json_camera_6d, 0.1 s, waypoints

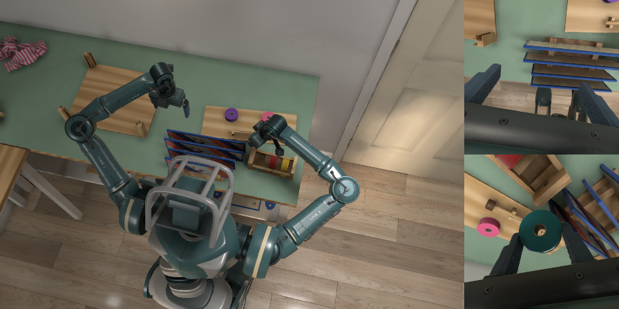R 93 -59 1628, -24 17 96, -72 63 -29, 55. L -217 -162 1561, 3 43 90, 94 29 -17, 110. Base. Camera 1601, -3 -43 -90
{"right": {"position": [0.093, -0.059, 1.628], "rotation": [0.654, 0.756, 0.031, -0.718, 0.633, -0.288], "gripper": 0.055}, "left": {"position": [-0.217, -0.162, 1.561], "rotation": [0.337, -0.854, 0.397, 0.941, 0.293, -0.170], "gripper": 0.110}, "base": [0.000, 0.000, 0.000]}

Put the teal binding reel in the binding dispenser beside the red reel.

{"right": {"position": [0.114, -0.027, 1.640], "rotation": [0.793, 0.525, 0.309, -0.394, 0.829, -0.397], "gripper": 0.045}, "left": {"position": [-0.217, -0.162, 1.561], "rotation": [0.337, -0.854, 0.397, 0.941, 0.293, -0.169], "gripper": 0.110}, "base": [0.000, 0.000, -0.001]}
